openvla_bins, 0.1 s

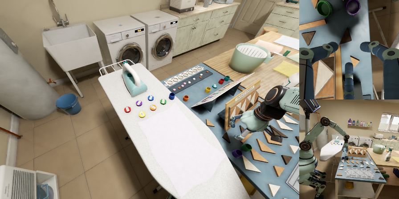R 444 158 571, -1 64 77, -99 -13 9, 48, tips 0 -32 147, 27 16 147, -27 16 146. Base. Camera 665, 0 -64 -77

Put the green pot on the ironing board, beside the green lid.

144 140 129 129 130 130 85 128 128 128 128 128 128 128 128 128 128 128 128
